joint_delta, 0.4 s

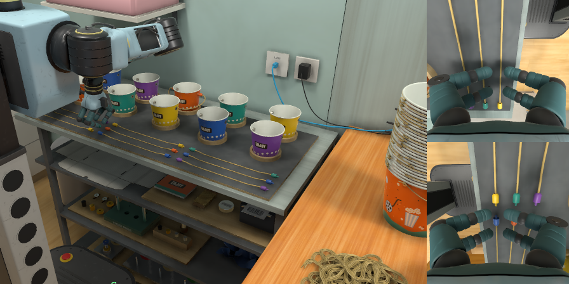R joints 87 6 -116 104 -101 61 -78, 319 51 37, 0 9 -100, 100 0 0, 15, tips 19 -16 109, 19 16 109, -19 16 109, -19 -15 109. L joints 91 79 -126 130 -110 60 -125, 320 270 38, 0 -8 -100, -100 0 0, 15, tips 19 16 109, 19 -15 109, -19 -16 109, -19 16 109. Torso joints 647. Base. Camera -574 -952 707, 75 44 -50, 51 -86 1

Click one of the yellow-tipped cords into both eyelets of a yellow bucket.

R502508498508497497500501t500500500i500499500m500500500r500500500 L501493501503498504511501i500501500m500500500r500500500 B497560502
